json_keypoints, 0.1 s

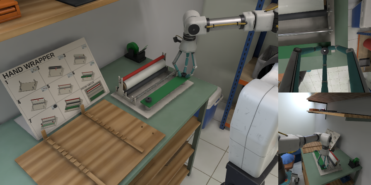R 533 -383 911, 0 1 -100, -52 -86 0, 25, tips 0 -18 199, 17 10 199, -16 10 198. Base. Camera -79 510 1616, 57 -54 -62, -68 -73 1
{"arm": {"points": [533.2, -383.7, 1030.9, 544.3, -364.0, 911.0, 521.3, -402.2, 910.9], "thumb": [0.0, -18.5, 198.5], "index": [16.6, 9.8, 199.0], "middle": [-15.6, 9.7, 198.4]}, "base": [0.0, 0.0, 0.000]}

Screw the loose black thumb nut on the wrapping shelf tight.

{"arm": {"points": [533.0, -383.5, 1031.3, 538.8, -368.5, 911.4, 525.9, -397.2, 911.3], "thumb": [0.0, -18.5, 198.6], "index": [17.1, 9.3, 199.0]}, "base": [0.0, 0.1, 0.000]}
